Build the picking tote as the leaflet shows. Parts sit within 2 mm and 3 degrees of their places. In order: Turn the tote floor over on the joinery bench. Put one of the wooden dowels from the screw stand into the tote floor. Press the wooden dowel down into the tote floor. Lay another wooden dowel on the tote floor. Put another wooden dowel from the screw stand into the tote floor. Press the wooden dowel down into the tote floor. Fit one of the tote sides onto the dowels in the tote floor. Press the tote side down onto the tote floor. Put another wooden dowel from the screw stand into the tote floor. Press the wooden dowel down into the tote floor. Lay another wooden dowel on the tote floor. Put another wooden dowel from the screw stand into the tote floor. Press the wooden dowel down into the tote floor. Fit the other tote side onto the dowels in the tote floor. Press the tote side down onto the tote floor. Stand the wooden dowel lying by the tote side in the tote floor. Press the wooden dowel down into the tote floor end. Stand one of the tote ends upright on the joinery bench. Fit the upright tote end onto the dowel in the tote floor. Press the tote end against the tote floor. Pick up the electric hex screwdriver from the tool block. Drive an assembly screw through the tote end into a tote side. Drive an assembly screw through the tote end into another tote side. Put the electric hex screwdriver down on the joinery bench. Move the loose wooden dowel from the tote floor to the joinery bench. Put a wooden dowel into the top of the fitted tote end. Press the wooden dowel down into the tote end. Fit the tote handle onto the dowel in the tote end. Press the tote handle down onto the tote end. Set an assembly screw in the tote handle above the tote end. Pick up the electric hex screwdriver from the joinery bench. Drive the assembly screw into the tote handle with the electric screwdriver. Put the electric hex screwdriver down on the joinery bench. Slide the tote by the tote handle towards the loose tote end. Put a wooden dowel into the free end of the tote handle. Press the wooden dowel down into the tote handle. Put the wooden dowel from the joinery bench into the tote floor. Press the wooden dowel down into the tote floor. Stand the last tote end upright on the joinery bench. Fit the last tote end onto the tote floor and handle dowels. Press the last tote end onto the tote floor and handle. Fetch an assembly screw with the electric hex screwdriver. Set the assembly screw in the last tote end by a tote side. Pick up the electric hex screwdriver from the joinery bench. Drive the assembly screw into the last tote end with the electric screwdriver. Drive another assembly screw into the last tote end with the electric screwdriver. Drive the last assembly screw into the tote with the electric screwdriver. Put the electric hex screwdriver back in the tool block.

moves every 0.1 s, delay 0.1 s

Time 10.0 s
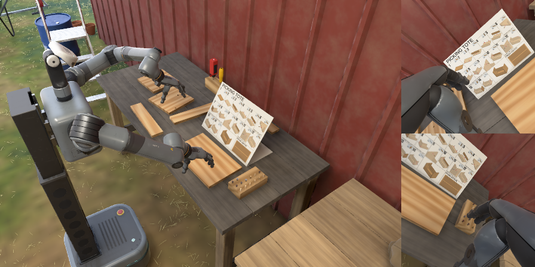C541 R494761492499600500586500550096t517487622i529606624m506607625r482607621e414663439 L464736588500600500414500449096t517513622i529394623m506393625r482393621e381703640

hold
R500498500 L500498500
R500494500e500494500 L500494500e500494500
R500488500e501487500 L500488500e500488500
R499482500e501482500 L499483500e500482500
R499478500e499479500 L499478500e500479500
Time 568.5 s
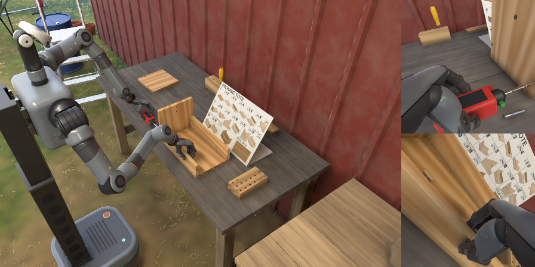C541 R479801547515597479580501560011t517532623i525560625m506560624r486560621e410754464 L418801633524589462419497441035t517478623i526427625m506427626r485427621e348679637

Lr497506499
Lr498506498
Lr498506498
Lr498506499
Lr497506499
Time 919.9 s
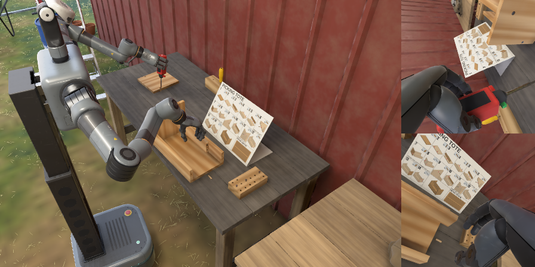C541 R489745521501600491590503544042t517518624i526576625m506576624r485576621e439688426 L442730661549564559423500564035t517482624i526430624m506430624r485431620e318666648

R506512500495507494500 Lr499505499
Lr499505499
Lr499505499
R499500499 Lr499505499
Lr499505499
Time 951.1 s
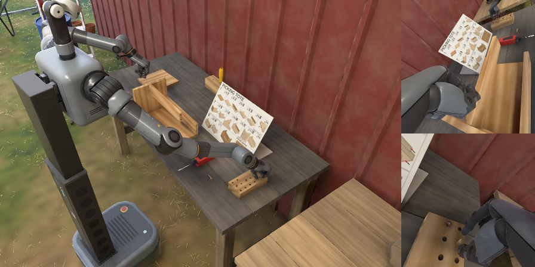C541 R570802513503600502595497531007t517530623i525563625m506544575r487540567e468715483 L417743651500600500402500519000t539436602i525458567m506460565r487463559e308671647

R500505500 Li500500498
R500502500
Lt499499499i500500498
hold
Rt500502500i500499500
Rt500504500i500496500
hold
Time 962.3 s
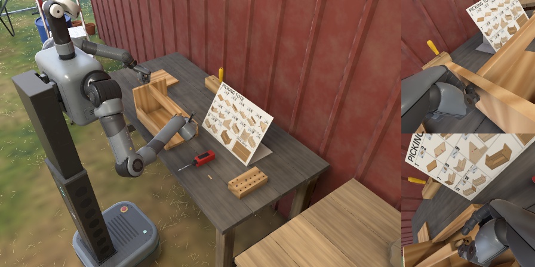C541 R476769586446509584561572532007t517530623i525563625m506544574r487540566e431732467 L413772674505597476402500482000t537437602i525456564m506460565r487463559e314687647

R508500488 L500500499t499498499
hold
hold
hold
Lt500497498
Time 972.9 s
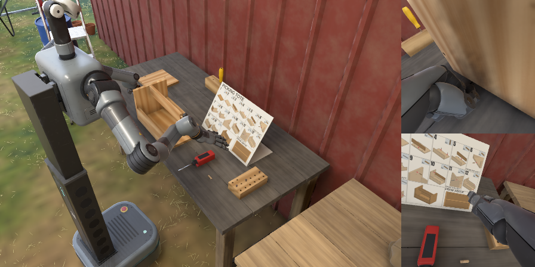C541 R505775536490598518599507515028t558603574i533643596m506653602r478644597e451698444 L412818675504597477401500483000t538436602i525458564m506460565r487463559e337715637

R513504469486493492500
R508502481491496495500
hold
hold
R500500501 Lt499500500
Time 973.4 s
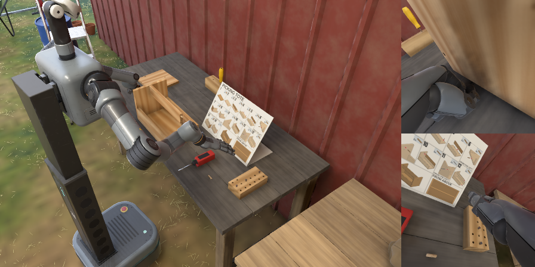C541 R511776523500600500597500524028t558603574i533643596m506653602r478644597e453691442 L412818675504597477401500483000t538436602i525458564m506460565r487463559e337715637

hold
Rt510492505i499495506m500493507r500498502
Rt522468521i498484516m500456523r502479515
Rt514438539i497472523m500410509r507429519
Rt479415544i496469520m500406470r508404485
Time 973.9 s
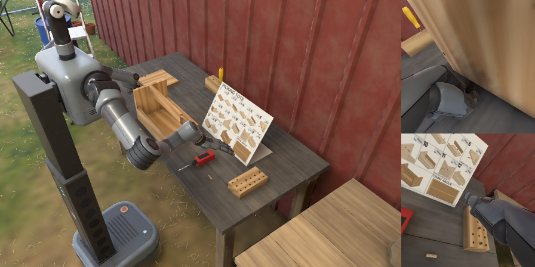C541 R511776524500600500597500524028t569594580i533637603m506639614r479638603e453691442 L411818675504597477401500483000t538437602i525458564m506460565r487463559e337715637

Rt445418530i497478512m500440451r506426456
Rt446444511r502468452 Lt499499499
Rt466469499
Rt486487497m500499496
Rt494495498
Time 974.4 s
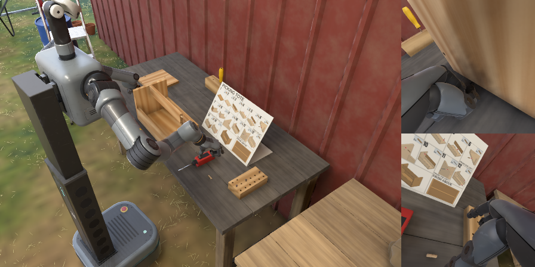C541 R511776524500600500597500524066t523492624i529606623m506544576r487541569e453691442 L411818675504597477401500483000t538437602i525458564m506460565r487463559e337715637

hold
Rt499507502i500494502
R500503500t500513502i499488502
R500507500t500516499i499485500
R500509500t500513495i499489498
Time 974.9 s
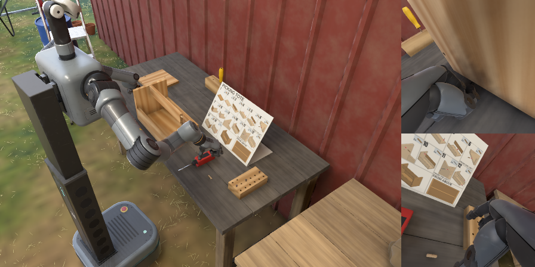C541 R511777524500600500597500524061t517494623i528599625m506543575r487540567e453692442 L411818675504597477401500483000t538437602i525458564m506460565r487463559e337715637

R500510500t500511489i499491492
R500510500t500512486i499489486
R500509500t500511489i499489486
R500509500t500510494i499490492
R500509500t500509498i499490497
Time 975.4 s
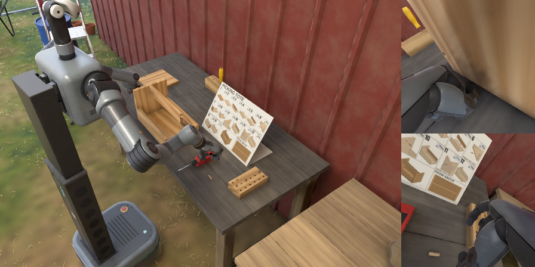C541 R511782524500600500597500524028t517516609i527578612m506543575r487540567e452696443 L412818675504597477401500483000t538437602i525458564m506460565r487463559e337715637

R500509499t500511500i499489500
R499509500t501504499i500495498r500500499
R500509500t500495500i500499500r500499500
R500510500t500498500i500497500r500500501
R500509500r500500501
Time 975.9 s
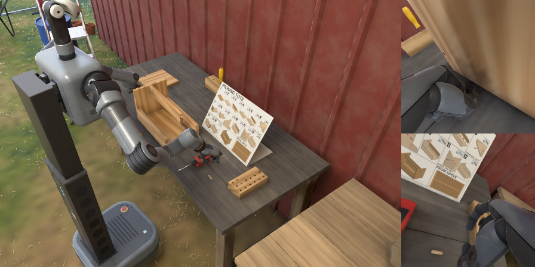C541 R511787524500600500597500524014t518525607i526567608m506543575r487540566e451700444 L411818675504597477401500483000t538437602i525458564m506460565r487463559e337715637

R500509500t500503500
R500509500t500505500
R500510499i500499500
R500509500t501512495i499488494m500500498r500500498e500504503
R500509500t500499500i500500501m500501500r500500499e500504503
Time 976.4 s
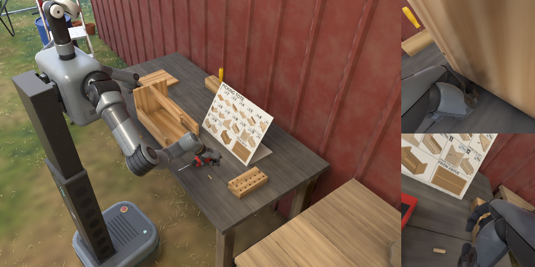C541 R511793523500600500597500524009t518528608i525563609m506543575r487540567e449704446 L412818675504597477401500483000t538437602i525458564m506460565r487463559e337715637

R500509500t499499501i500503502e499505503
R499510500m500500501r500500501
R500509500
R500509500i500501500
R500509499
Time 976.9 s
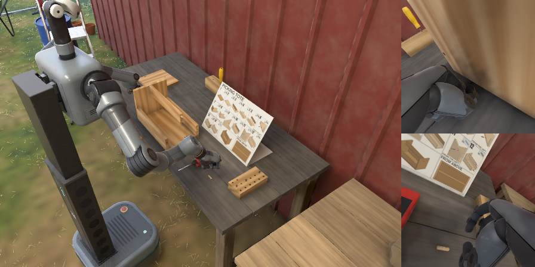C541 R511798524500600500597500524007t517530608i525563609m506544575r487540567e449707448 L412818675504597477401500483000t538437602i525458564m506460565r487463559e337715637

R500509500
R500506500
hold
hold
R499510500
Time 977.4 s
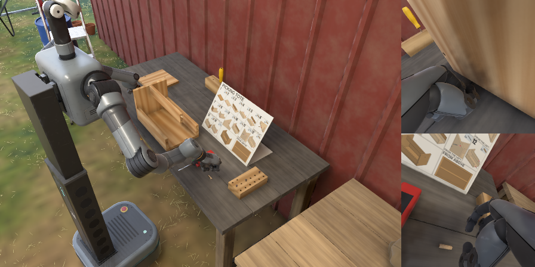C541 R511801524500600500597500524008t517529608i525563609m506544575r487540567e448709449 L412818675504597477401500483000t538437602i525458564m506460565r487463559e337715637

R499520501
R500523501
R500522501
R499521501
R499519501
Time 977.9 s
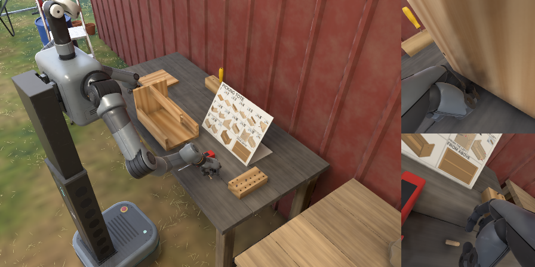C541 R511811524500600500597500524008t517529608i525563609m506544575r487540567e446715453 L412818675504597477401500483000t538437602i525458564m506460565r487463559e337715637

R500514501e500507507
R500511500
R500509499
R500508500
R500505500
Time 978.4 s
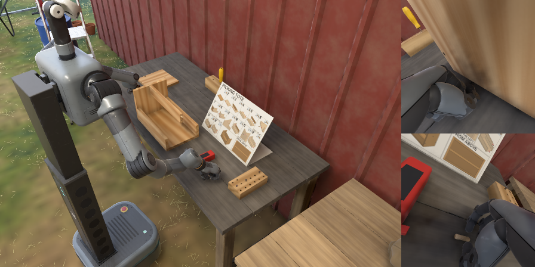C541 R510818524500600500597500524008t517529608i525563609m506544575r487540567e445720457 L412818675504597477401500483000t538437602i525458564m506460565r487463559e337715637

R500501500
hold
Rt501503500i500497500
Rt500505500i499495500
Ri499495500
Rt500503500i500495500
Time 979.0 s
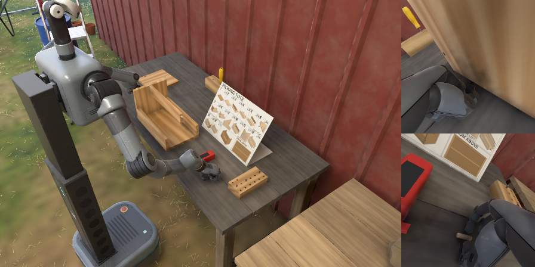C541 R510820524500600500597500524004t517532608i525561609m506544575r487540567e445721457 L411818675504597477401500483000t538437602i525458564m506460565r487463559e337715637

Rt500502500i499495500
Rt500502500i499495500
Rt500503500i499494500
Rt500499499i500499499
Rt501502498i500498498m500500499r500500499
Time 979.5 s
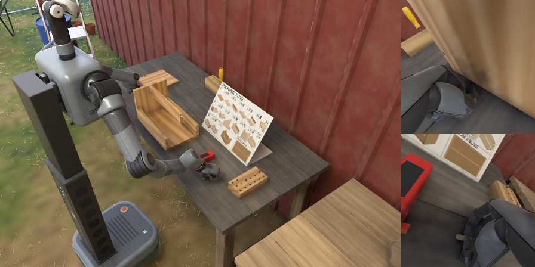C541 R510820524500600500597500524000t517535608i524553610m506544575r487540567e445721457 L412818675504597477401500483000t538437602i525458564m506460565r487463559e337715637

Rt501504498i500497497m500500497r500500497
hold
Rm500500497r500500497
Ri500496498m500500497r500500497
Rm500500497r500500497
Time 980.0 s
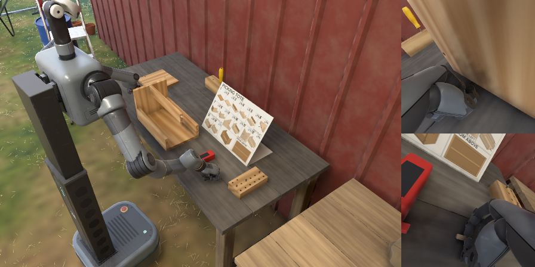C541 R510820524500600500597500524000t517536607i525553609m506544571r487540563e445721457 L412818675504597477401500483000t538437602i525458564m506460565r487463559e337715637

Rm500500497r500500497
hold
Rm500500497r500501498
hold
hold
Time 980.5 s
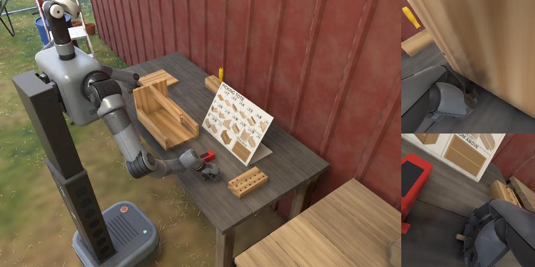C541 R510820524500600500597500524000t517536607i524553609m506544567r487541559e445721457 L412818675504597477401500483000t538437602i525458564m506460565r487463559e337715637

Rm500501499r500501499
hold
R500497500
R500494500
R500493500
R500494500
R500494499
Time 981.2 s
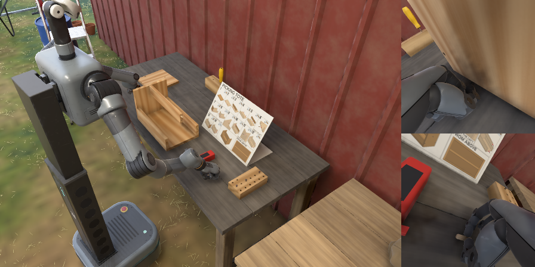C541 R511818524500600500597500524000t517536607i524553609m506545565r487542558e445720456 L412818675504597477401500483000t538437602i525458564m506460565r487463559e337715637

R500493500
R500491500
R500488500
R499487500
R499488500
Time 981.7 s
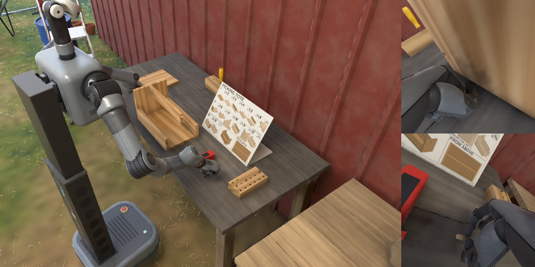C541 R511813524500600500597500524000t517536607i524553609m506545565r487542558e446717454 L412818675504597477401500483000t538437602i525458564m506460565r487463559e337715637

R500493500
hold
hold
R491489517 L499502499
R481478534500499500500e505501504 L497503498
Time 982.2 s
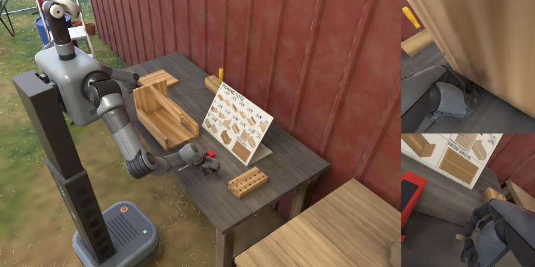C541 R510810524500600500597500524000t517536607i524553609m506545565r487542558e446715453 L412818675504597477401500483000t538437602i525458564m506460565r487463559e337715637

R477475540e506502507
R477476540500499500500
R478481540500498500500
R479488538
R479496537
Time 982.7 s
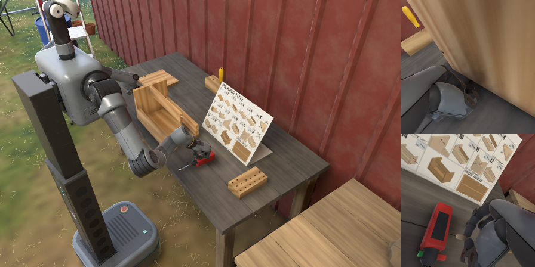C541 R499798544500600500597500526000t517536607i524553609m506545565r487542558e448718457 L411819675504597477401500483000t538437602i525458564m506460565r487463559e337716636

R479503538500499500500e500518526
R479511539500498500500e500518529
R479519538e496520532
R479525537e493519535
R479529537501499500500 L500500499
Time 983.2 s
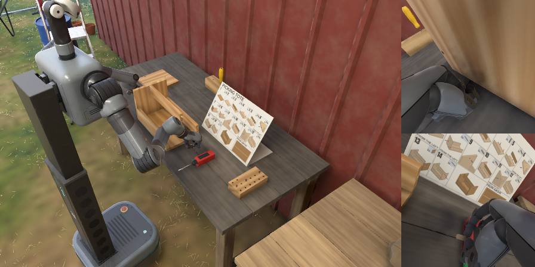C541 R487801565500600499596500528000t517536607i524553609m506545565r487542558e447729472 L411819675504597477401500483000t538437602i525458564m506460565r487463559e336716637

R479530537501498500500
R481528533
R488517521
hold
hold
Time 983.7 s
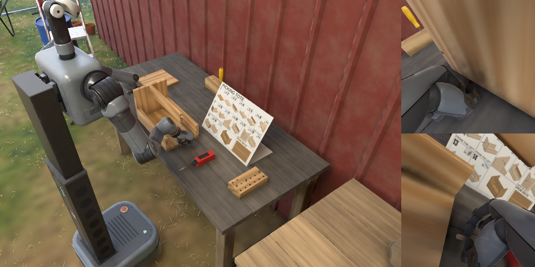C541 R477815583500600500595500530000t517536607i524553609m506545565r487542558e442736491 L411819674504597477401500483000t538437602i525458564m506460565r487463559e336716636

hold
hold
R500500500
R499502502 L501501499
R498504503500499500500 L503502497
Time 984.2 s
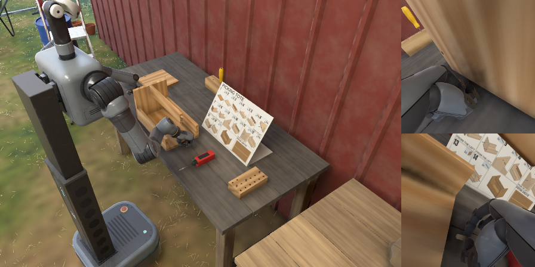C541 R477815583500600500595500530000t517536607i524553609m506545565r487542558e442736491 L411819674504597477401500483000t538437602i525458564m506460565r487463559e337716636

R498504504500498501500 L505503494
R498504504 L506503494
R498503504500499500500 L505502495
R497502505
hold
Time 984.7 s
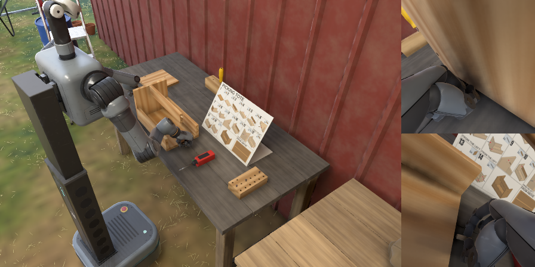C541 R476818585499600500595501532000t517536607i524553609m506545565r487542558e441737493 L413820672504597477401500483000t538437602i525458564m506460565r487463559e338717636

R498500501
hold
hold
hold
hold
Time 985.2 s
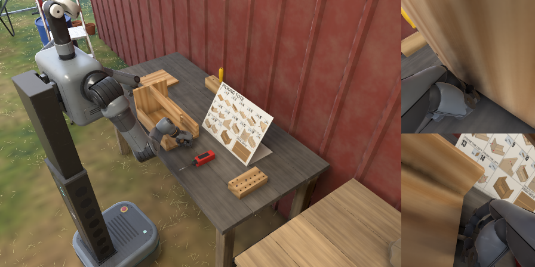C541 R475818586500600500595500532000t517536607i524553609m506545565r487542558e441737494 L413820672504597477401500483000t538437602i525458564m506460565r487463559e338717636

R500500501 L500500500
hold
hold
R499500501
R498500503
R498500504
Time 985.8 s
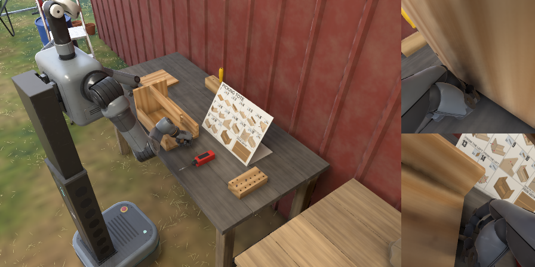C541 R475818586500600500595500532000t517536607i524553609m506545565r487542558e441737494 L413820672504597477401500483000t538437602i525458564m506460565r487463559e338717636

R497499504
hold
Lt499498500
hold
Lt499498499
hold
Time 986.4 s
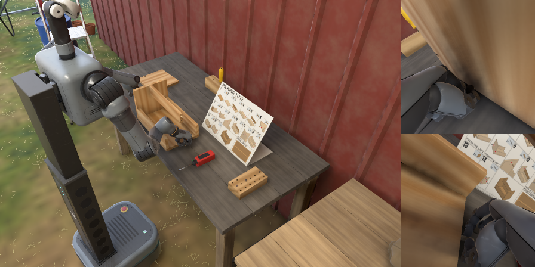C541 R474818587499600500595500532000t516536607i524553609m506545565r487542558e440737495 L413820672504597477401500483000t538436603i525458564m506460565r487463559e338717636

R500500500501500500500 Lt498498499
R501500498502500501500 Lt498498498
R502500497504500503500
R502500498507500505500 Lt499499499
R501500498508500505500e504497488
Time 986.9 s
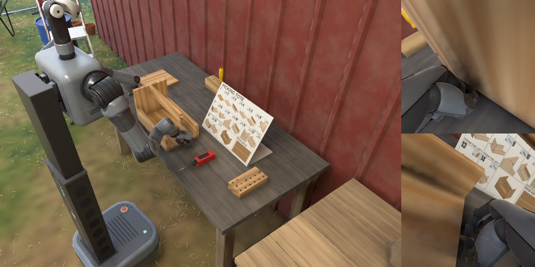C541 R475818587496600505595502532000t517536607i524553609m506545565r487542558e441737493 L413820672504597476401500483000t537436602i525458564m506460565r487463559e338717636

R501500498507500505500
R500500499505500503500
R501500499502500501500
hold
Rt501502500i500495497
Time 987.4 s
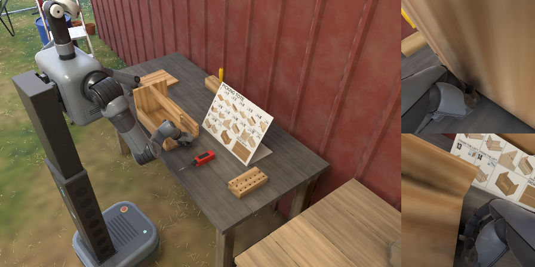C541 R475818586490599514594505532000t517536607i524553609m506545565r487542558e442736489 L413820672504597477401500483000t537436602i525458564m506460565r487463559e338717636

Lt500499500
R500500501498502499500
R499501501497504498500
R499501501497504498500 Lt499499499
R499501501497504499500
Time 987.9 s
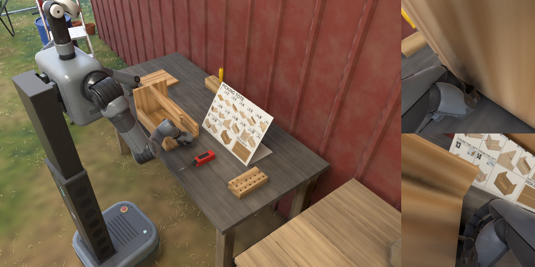C541 R475818586493599511596504529000t517535608i524553609m506545565r487542558e441736491 L413820672504597477401500483000t538437603i525458564m506460565r487463559e338717636

R499500501498503499500
hold
hold
hold
R499501501
R499501502
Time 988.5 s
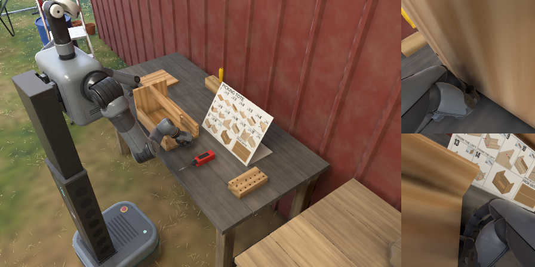C541 R475818587494599509597503526000t517535608i524553609m506545565r487542558e440737493 L413820672504597477401500483000t538437602i525458564m506460565r487463559e338717636

R499500502
R499499502
R499500502
R498500502
R498501503
